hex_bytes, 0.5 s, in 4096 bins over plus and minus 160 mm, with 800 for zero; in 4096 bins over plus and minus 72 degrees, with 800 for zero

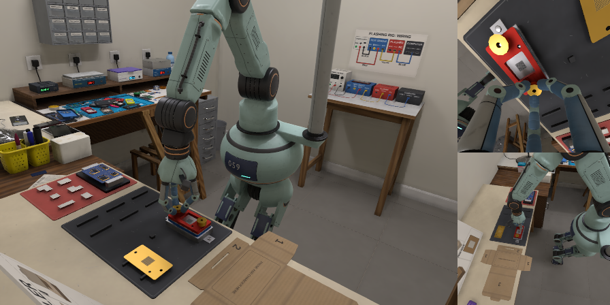R -106 466 676, 0 100 0, -99 0 15, 14, tips 0 -14 146, 15 6 146, -12 8 146. Base. Camera 514, 2 41 91, 100 -6 0

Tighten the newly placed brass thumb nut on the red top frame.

8018018007FB8079B1F2F80D8047FC7F38028007FD802804802805801
